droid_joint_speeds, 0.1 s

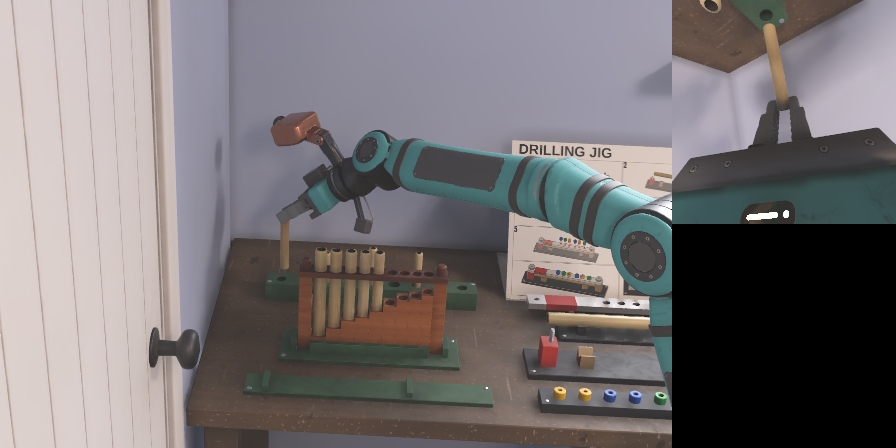R joints 33 21 80 37 35 -49, 917 -458 173, 78 -9 -61, 11 99 0, 15. Camera 376 1211 1008, 23 -87 -44, -96 -28 3

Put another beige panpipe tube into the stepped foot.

[0.05, -0.38, 0.34, 0.01, 0.06, -0.03, 1.00]
